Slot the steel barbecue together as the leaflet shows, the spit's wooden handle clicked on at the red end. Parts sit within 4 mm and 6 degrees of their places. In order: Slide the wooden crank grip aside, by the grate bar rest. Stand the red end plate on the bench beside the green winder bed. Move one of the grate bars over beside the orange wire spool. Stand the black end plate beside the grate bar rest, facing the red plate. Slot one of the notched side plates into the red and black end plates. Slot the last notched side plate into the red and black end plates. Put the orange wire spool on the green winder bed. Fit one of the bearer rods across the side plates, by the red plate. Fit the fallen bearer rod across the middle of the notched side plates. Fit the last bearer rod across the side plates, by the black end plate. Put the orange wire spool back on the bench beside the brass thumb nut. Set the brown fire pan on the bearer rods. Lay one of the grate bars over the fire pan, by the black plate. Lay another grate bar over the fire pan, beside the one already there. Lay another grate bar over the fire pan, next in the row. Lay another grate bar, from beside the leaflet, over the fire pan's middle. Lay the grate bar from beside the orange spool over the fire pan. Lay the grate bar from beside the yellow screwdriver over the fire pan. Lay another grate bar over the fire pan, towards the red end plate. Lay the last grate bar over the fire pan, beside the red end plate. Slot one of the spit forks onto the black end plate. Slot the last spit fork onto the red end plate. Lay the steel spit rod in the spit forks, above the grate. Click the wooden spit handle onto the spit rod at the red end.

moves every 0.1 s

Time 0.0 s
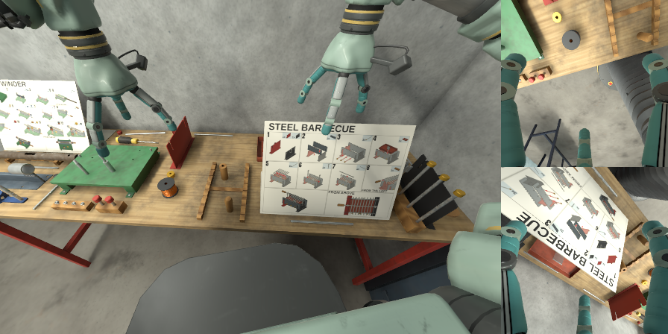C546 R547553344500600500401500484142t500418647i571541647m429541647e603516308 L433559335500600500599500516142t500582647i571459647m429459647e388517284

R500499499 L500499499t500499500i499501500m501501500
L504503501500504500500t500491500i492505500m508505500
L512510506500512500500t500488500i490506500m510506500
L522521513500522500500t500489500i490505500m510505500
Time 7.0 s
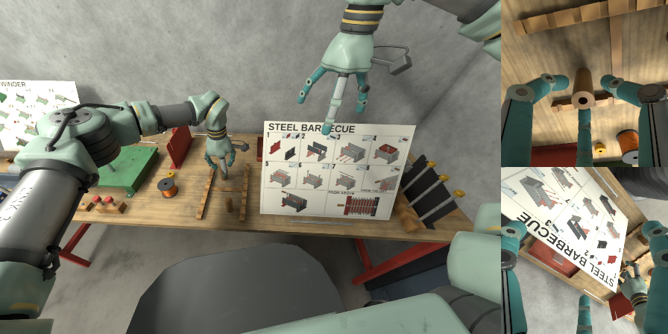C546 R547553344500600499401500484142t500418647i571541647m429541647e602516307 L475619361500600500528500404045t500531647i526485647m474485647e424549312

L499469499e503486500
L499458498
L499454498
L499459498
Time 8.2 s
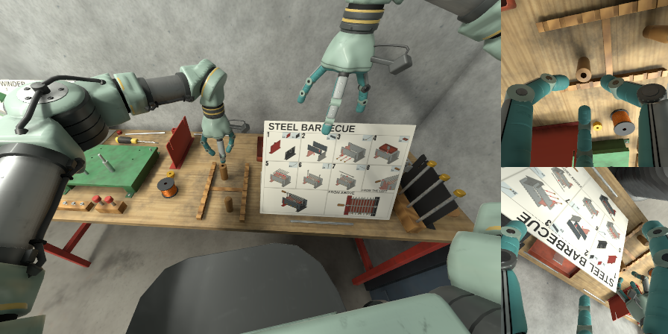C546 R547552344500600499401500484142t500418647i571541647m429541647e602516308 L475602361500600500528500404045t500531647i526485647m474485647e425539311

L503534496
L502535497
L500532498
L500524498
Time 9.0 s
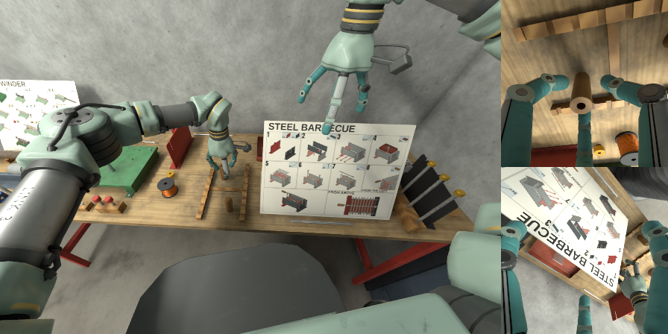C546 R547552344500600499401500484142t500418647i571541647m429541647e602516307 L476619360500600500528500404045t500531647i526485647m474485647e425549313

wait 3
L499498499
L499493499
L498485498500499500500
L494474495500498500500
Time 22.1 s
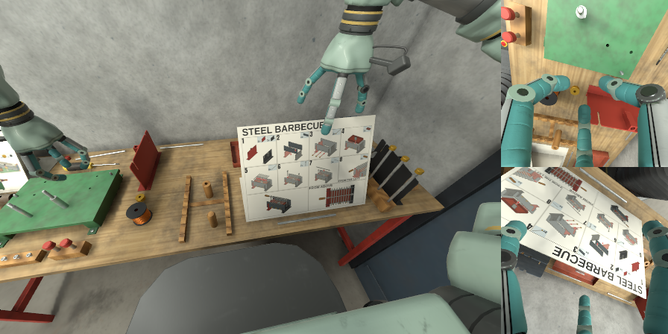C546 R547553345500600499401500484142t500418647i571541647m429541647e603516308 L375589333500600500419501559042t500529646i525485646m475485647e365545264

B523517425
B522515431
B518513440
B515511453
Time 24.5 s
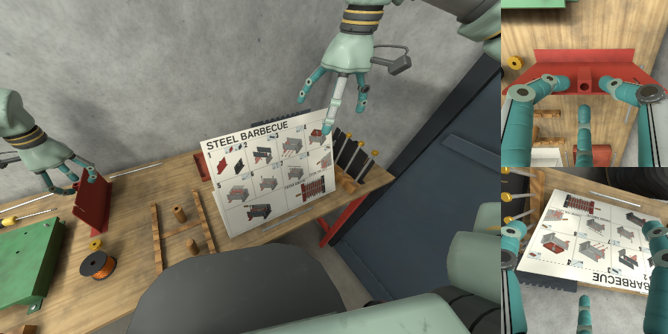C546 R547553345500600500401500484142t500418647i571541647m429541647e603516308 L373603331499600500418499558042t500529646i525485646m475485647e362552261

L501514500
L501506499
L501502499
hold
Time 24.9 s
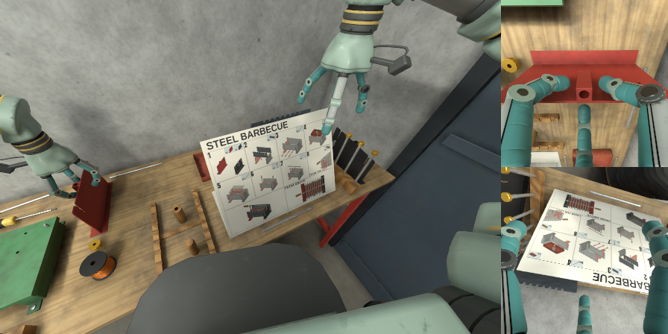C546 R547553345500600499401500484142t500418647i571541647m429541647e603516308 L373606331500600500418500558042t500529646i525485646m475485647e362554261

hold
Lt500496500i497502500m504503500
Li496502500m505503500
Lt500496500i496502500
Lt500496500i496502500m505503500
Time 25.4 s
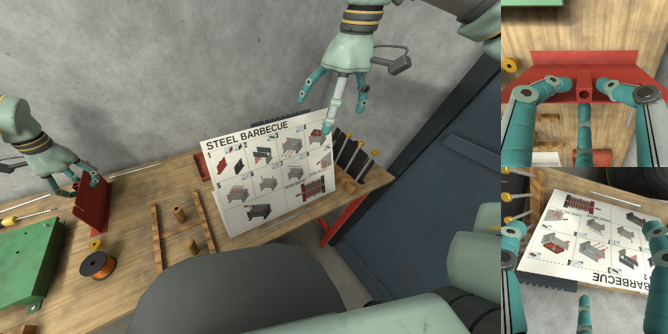C546 R547553345500600499401500484142t500418647i571541647m429541647e603516308 L373606331500600500418500558033t500524646i521487646m479488647e362554261

Lt500496500i496502500m505503500
Lt500496500i496502500m505503500
Lt500496500i496503500m505503499
Lt500496500i496503500m505503499
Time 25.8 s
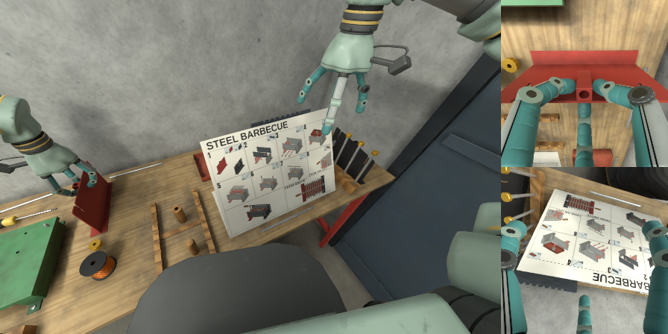C546 R547553345500600499401500484142t500418647i571541647m429541647e603516308 L373606331500600500418500558022t500519646i517490647m485491647e362554261

Lt500496500i496503500m505503500
Lt500496500i496502500
Lt500501500i500500499m504502500
Lt500501500m505503500
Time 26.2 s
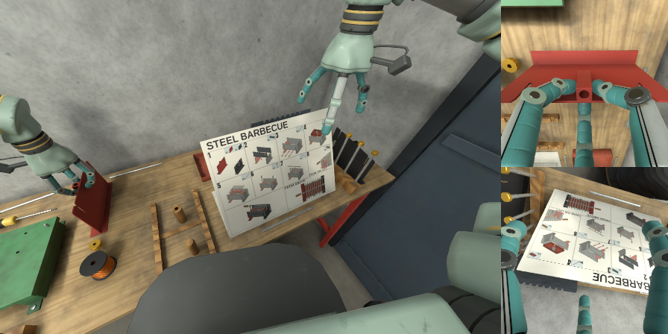C546 R547553345500600500401500484142t500418647i571541647m429541647e603516308 L373606331500600500418500558017t500518647i516491647m489494647e362554261

Lm505503500
Lm505503500
Lm505503500
Lt500488495i487508494m513508491
Lt500481490i479513487m521512482
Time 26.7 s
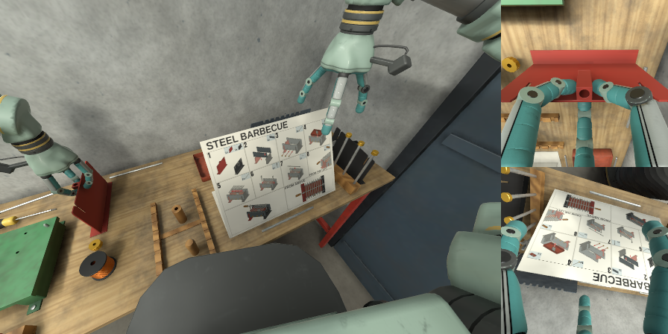C546 R547553345500600499401500484142t500418647i571541647m429541647e603516308 L373606331500600500418500558012t500518647i515491646m494496648e362554261

Lt500481490i478513486m523513481
Lt500479488i475515482m526515477
Lt500476486i472517478m529517473
hold
L501494499
L501490499
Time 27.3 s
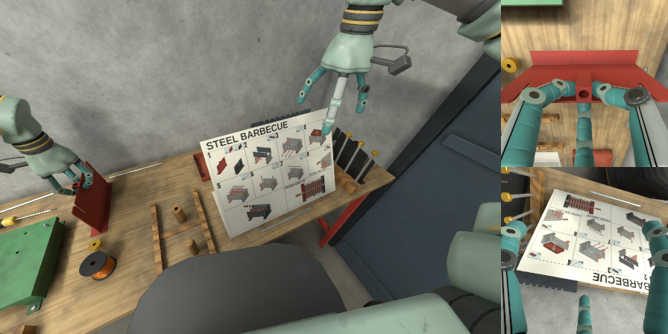C546 R547553345500600499401500484142t500418647i571541647m429541647e603516308 L373606331500600500418500558009t500515646i513491645m495497646e362554261

L500483499t500475484i470518476m530518471
L499475497t500472482i467520472m533519466
L491473486500501500500t500469479i464522467m536521461
L483476475500502500500t500468477i463523464m537521458
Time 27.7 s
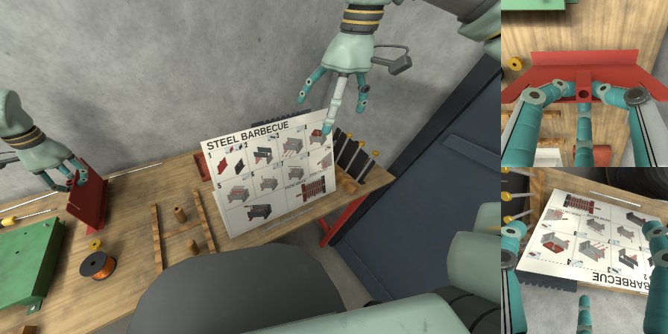C546 R547553344500600499401500484142t500418647i571541647m429541647e603516307 L372601329500600500418500558009t500515645i513491645m495497646e362551260

L480482468
L484490470
L492495480
hold
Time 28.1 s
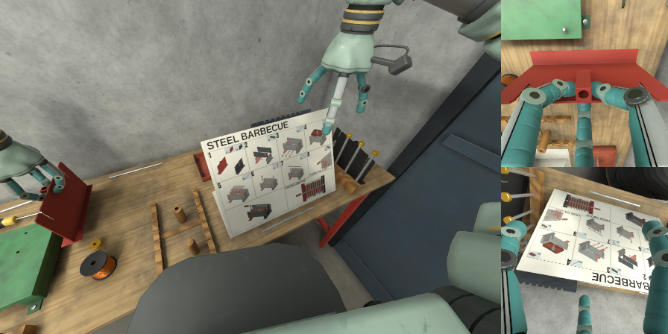C546 R547552344500600500401500484142t500418647i571541647m429541647e603516308 L366598320500600500419500559008t500515645i513491645m495497646e359550250

hold
hold
hold
hold
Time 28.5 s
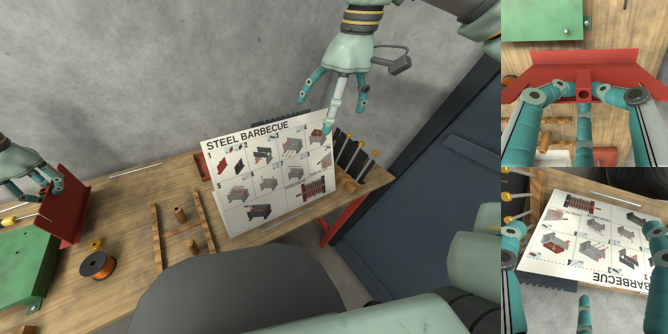C546 R547553345500600499401500484142t500418647i571541647m429541647e603516307 L366598319500600500419500559008t500515645i513491645m495497646e359550250

hold
hold
L502495498
hold
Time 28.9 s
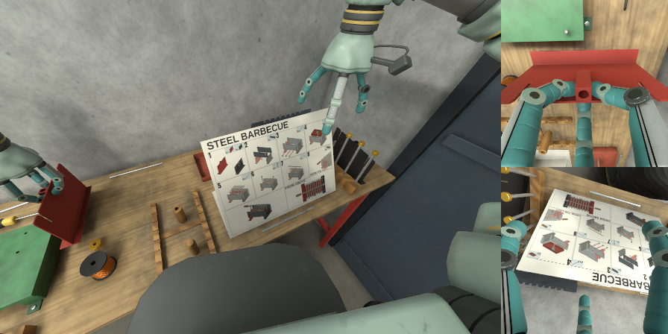C546 R547553344500600500401500484142t500418647i571541647m429541647e603516308 L366598319500600500419500559008t500515645i513491645m495497646e359550250

hold
hold
L501501499501501500500
L501508500501502500500
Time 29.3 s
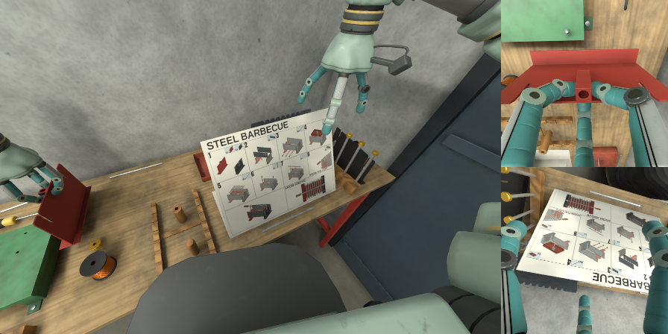C546 R547553345500600499401500484142t500418647i571541647m429541647e603516308 L366598319500600500419500559008t500515645i513491645m495497646e359550249

L501514500
L502514500500502500500
L502511499
L502506498m536521459
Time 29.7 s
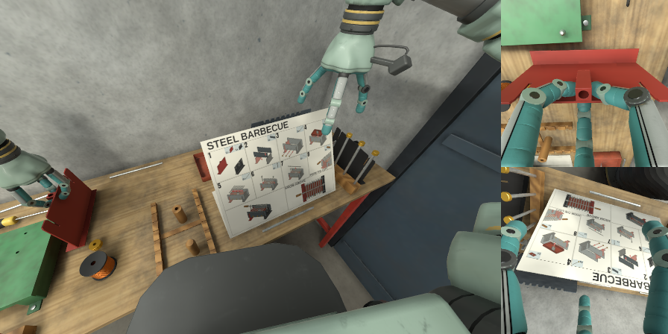C546 R547553345500600499401500484142t500418647i571541647m429541647e603516308 L366604320500600500421500561008t500515645i513491645m495497646e358553249

L501501498
hold
hold
hold
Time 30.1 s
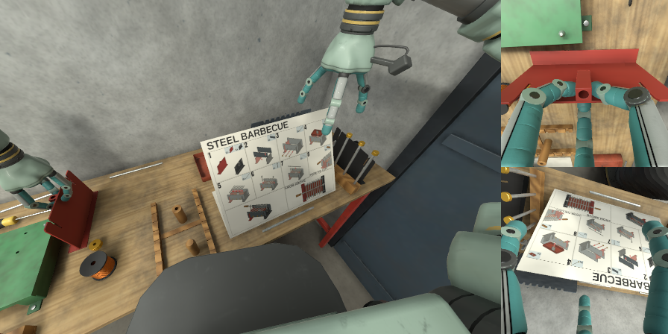C546 R547553344500600499401500484142t500418647i571541647m429541647e603516308 L366606319500600500421500561008t500515645i513491645m495497646e358554249

hold
hold
L502495500
hold
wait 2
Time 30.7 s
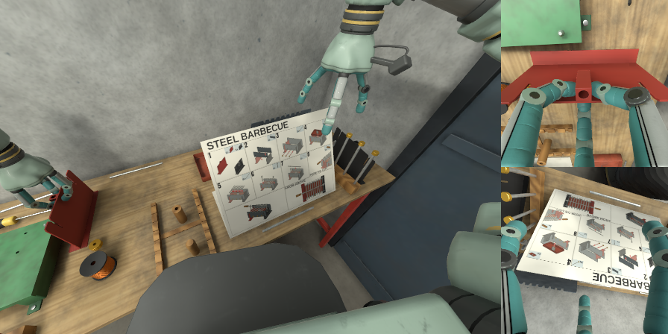C546 R547553345500600499401500484142t500418647i571541647m429541647e603516308 L366606320500600500421500561008t500515645i513491645m495497646e358554249

L502498499t499475484i470519475m530517472
Lt500491496i488507494m512507493
Lt500501500i501500500m499500500
Lt500502500i501499500m498499500
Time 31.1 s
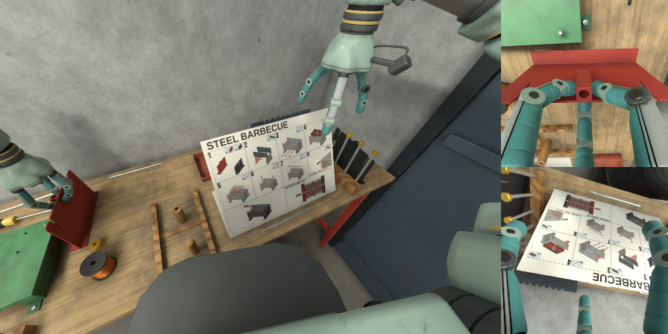C546 R547553345500600500401500484142t500418647i571541647m429541647e603516308 L366606320500600501421500561012t500517646i515491646m493496647e358554249

Lt500502499i502498499m498498499
Lt500503499i503498499m497498499
Lt500512500i511494500m484490500
Lt500514501i513493502m484491501
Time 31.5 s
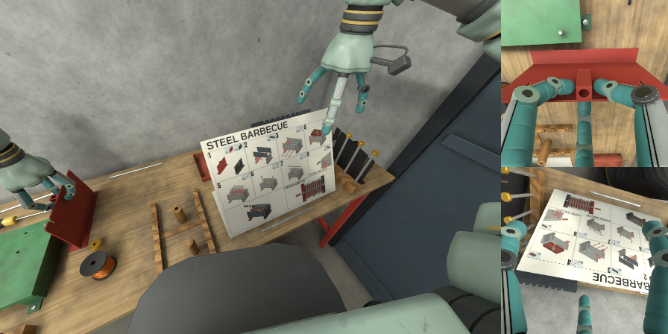C546 R547553345500600499401500484142t500418647i571541647m429541647e603516308 L366606320500600500421500561029t500525646i521487645m485491646e358554249

Li509496502
Lt500501501i501500501
L501498499t500497500
L501494499
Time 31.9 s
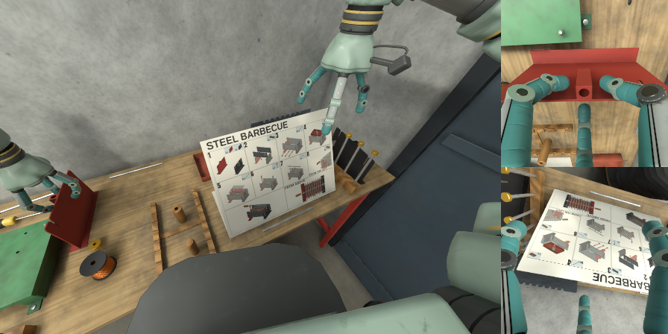C546 R547553345500600499401500484142t500418647i571541647m429541647e603516308 L366606320500600500421500561041t500529647i525485647m476486647e358554250

L501489499t500498500
L501483499
L501479499
L501479499
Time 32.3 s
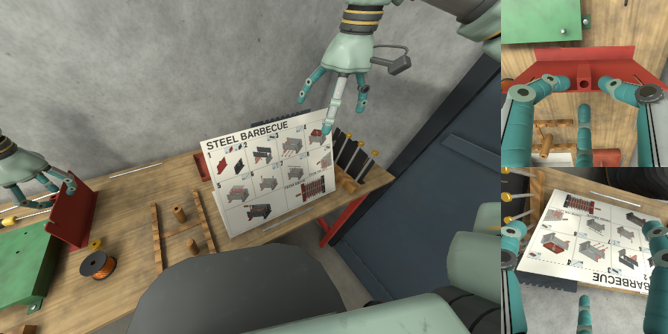C546 R547553345500600499401500484142t500418647i571541647m429541647e603516308 L366600320500600500421500561040t500528647i525486646m476486647e358552250

L501482499
L501488499
hold
hold
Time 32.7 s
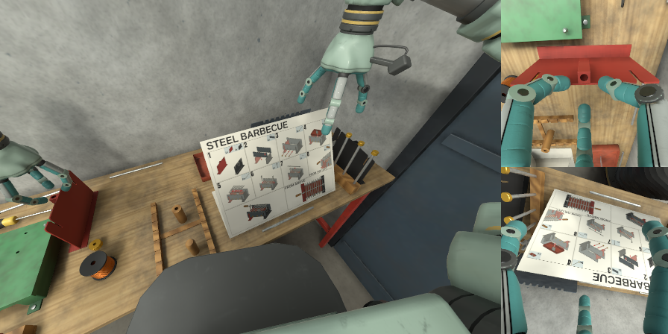C546 R547553345500600499401500484142t500418647i571541647m429541647e603516308 L366597320500600500421500561040t500528647i525486646m476486647e358550250

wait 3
Lt500503501i502499501m497499501
Lt500516504i513493504m486492504
Lt500532504i530483504m470483504
Lt500546500i540477500m460477500
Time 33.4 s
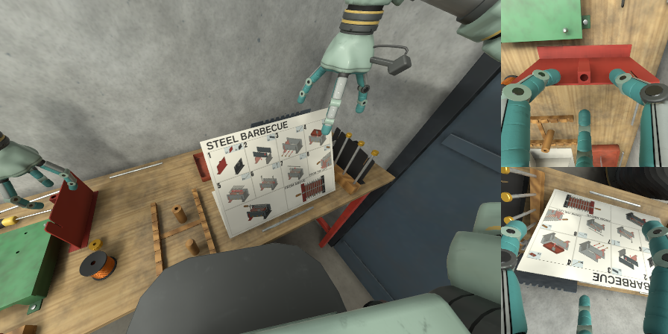C546 R547553345500600499401500484142t500418647i571541647m429541647e603516308 L366597320500600500421500561085t500551651i543475651m457475652e358550250

Lt500535497i534480496m466480496
Lt500522496
Lt500509497
hold
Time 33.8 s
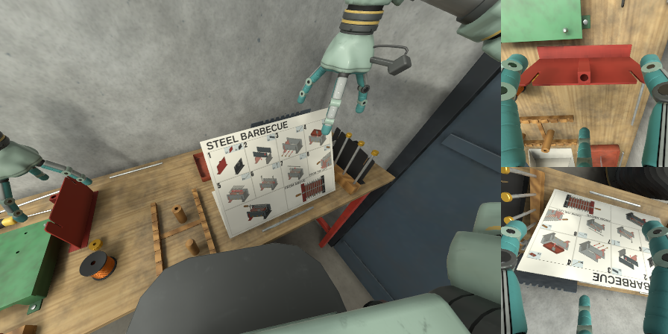C546 R547553345500600499401500484142t500418647i571541647m429541647e603516308 L366597320500600500421500561142t500581647i570459647m430459647e358550250

Lt500502499
hold
L503497504500497501500
L506496514500490501500
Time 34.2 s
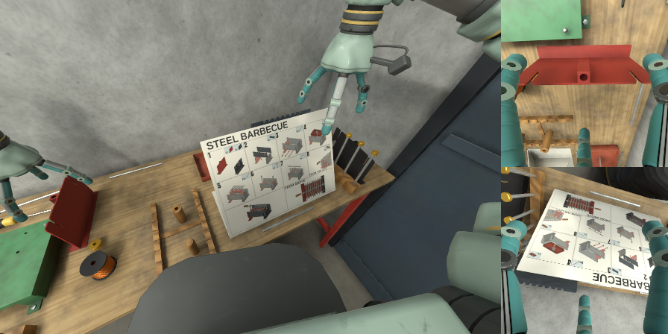C546 R547553345500600500401500484142t500418647i571541647m429541647e603516308 L366597321500600500420500560142t500582646i570459647m430459647e359550251

L510494528500482501500
L514493540499474502500
L517493548498469502500
L519493550498467502500
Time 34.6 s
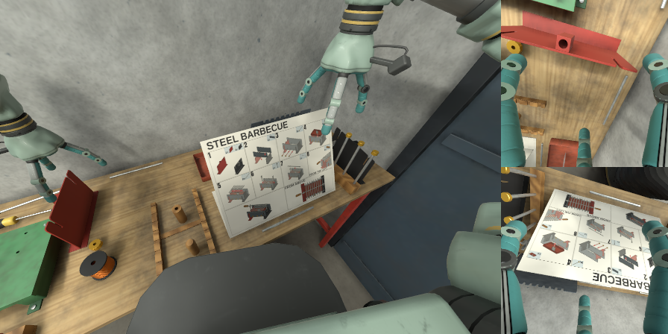C546 R547553345500600500401500484142t500418647i571541647m429541647e603516308 L370595335498600498405499532142t500582646i570459647m430459647e364549264

L518496547498466502500
L517499541498465502500
L516504533498465502500
L515508527498465502500
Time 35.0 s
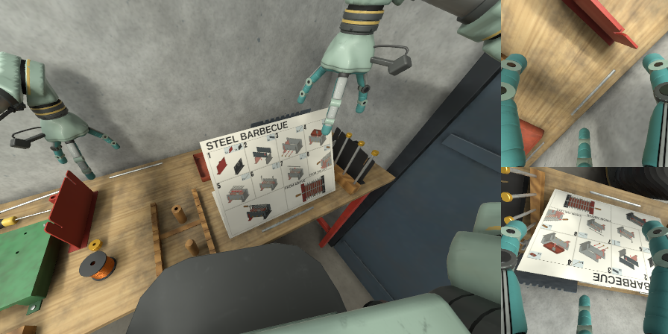C546 R547553344500600500401500484142t500418647i571541647m429541647e603516308 L376595349498600494401497490142t500582646i570459647m430459647e375548281

L513511521498468502500
L511510516499473501500
L508507509499482501500
L504502504500491500500
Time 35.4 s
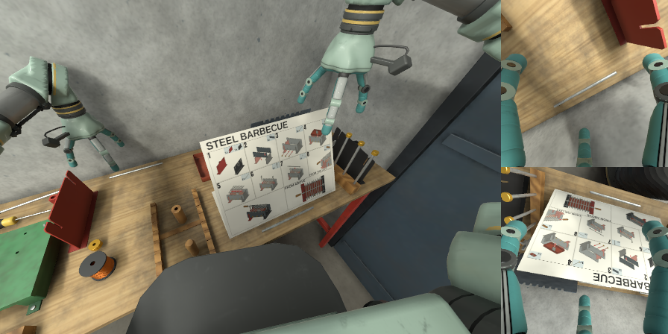C546 R547553344500600499401500484142t500418647i571541647m429541647e603516307 L380599355499600492408495460142t500582646i570459647m430459647e382550289

L501500500500497500500
hold
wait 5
L500499498
hold
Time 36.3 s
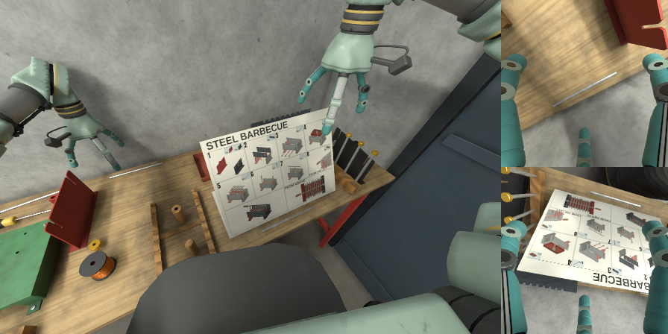C546 R547553344500600499401500484142t500418647i571541647m429541647e603516308 L380599355499600492409496459142t500582646i570459647m430459647e382550289

hold
hold
L500509499
L500521499
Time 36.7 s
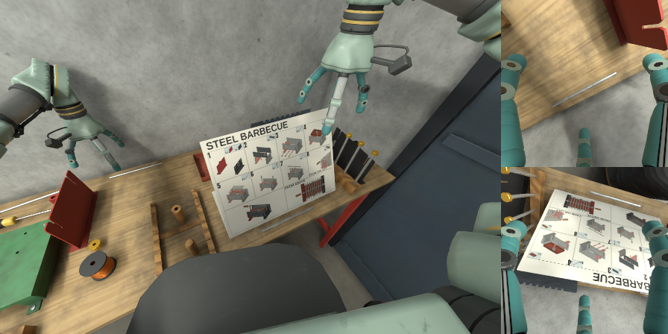C546 R547553344500600500401500484142t500418647i571541647m429541647e603516308 L379601355499600492409496459142t500582646i570459647m430459647e382551289

L500536499500499500500
L500544499
L500546499
L500543499
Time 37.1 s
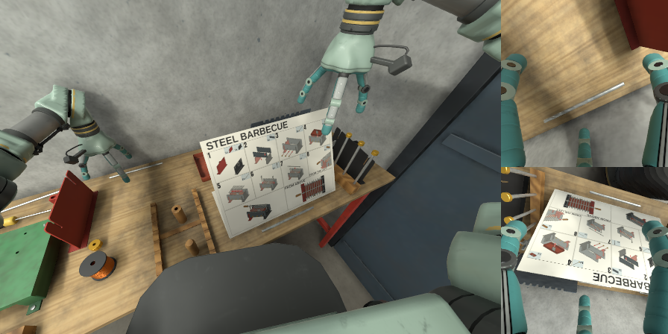C546 R547553344500600499401500484142t500418647i571541647m429541647e603516308 L379616355499600492409496459142t500582646i570459647m430459647e382560289

L501538499501500500500
L501534498
L501525498
L501515497
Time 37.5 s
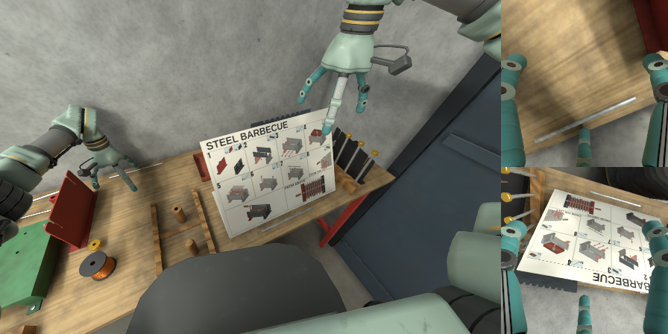C546 R547553344500600499401500484142t500418647i571541647m429541647e603516308 L379628355499600492409496459142t500582646i570459647m430459647e383567289

L502506494
L504501491
L504499490
L504499491
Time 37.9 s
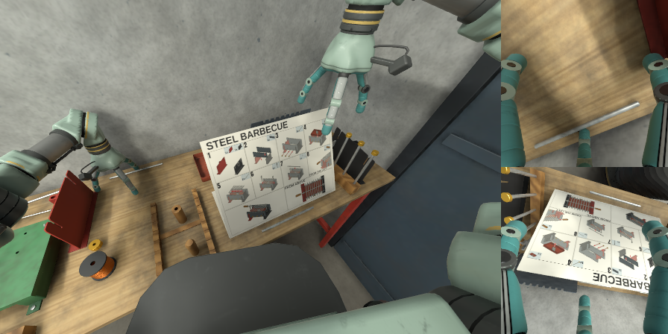C546 R547553344500600500401500484142t500418647i571541647m429541647e603516308 L380629353499600492409496459142t500582646i570459647m429459647e381569286

L503499492
L503499494
L502498496
hold
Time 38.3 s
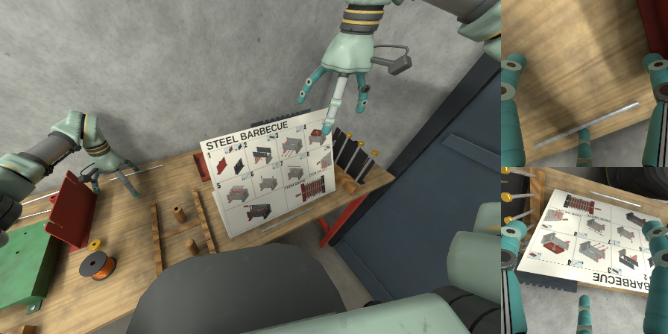C546 R547553344500600499401500484142t500418647i571541647m429541647e603516308 L381629351499600492409496459142t500582646i570459647m429459647e379569285

hold
hold
L500492500t500491500i493504500m507504500
L500484500t500487500i490506500m510506500
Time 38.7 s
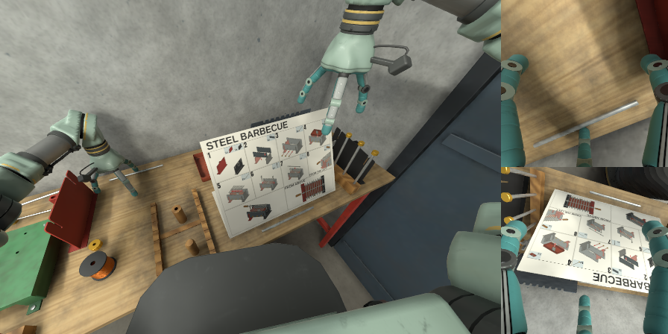C546 R547553344500600499401500484142t500418647i571541647m429541647e603516308 L381628351499600492409496459138t500577647i567461647m433461647e379569285

L500472500t500488500i490506500m510506500
L501464500501502500500t500492500i491505500m509505500
L502458502504509502500t500494500i491506500m509505500
L503456504507518503500t500495500i491506500m509506500
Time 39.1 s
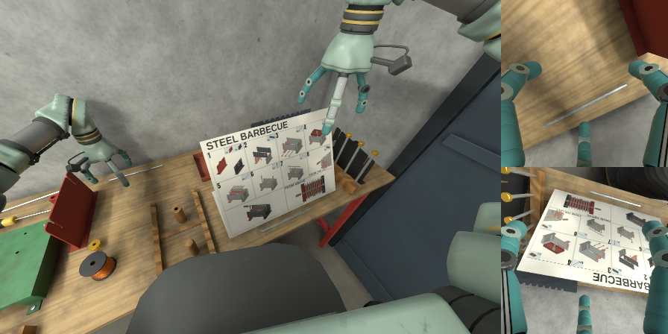C546 R547553344500600499401500484142t500418647i571541647m429541647e603516308 L381616352498600495407496464112t500565647i555469647m445468647e378563285

L504457507511528505500t500495500i491505500m509505500
L504460508513533505500t500494500i490505500m509505500
L504467508513531505500t500493500i490505500m510505500
L503474506510525504500t500492500i490506500m510506500
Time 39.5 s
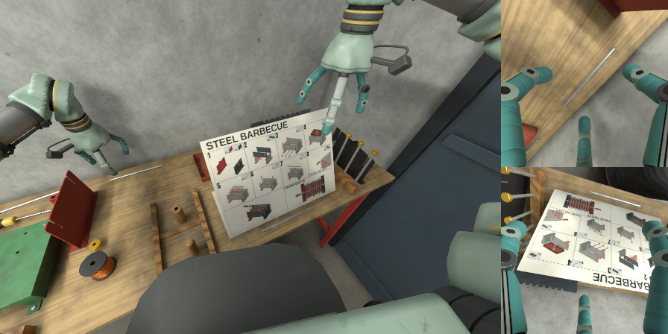C546 R547553344500600499401500484142t500418647i571541647m429541647e603516308 L382603356493599512400493499090t500558647i543475647m456474647e374556280

L502484504506515503500t500492500i490506496m510506497
L501491501503507501500t500492500i490506491m510506492
Lt500492500i489506487m510506488
Lt500489496i490506490m510506489
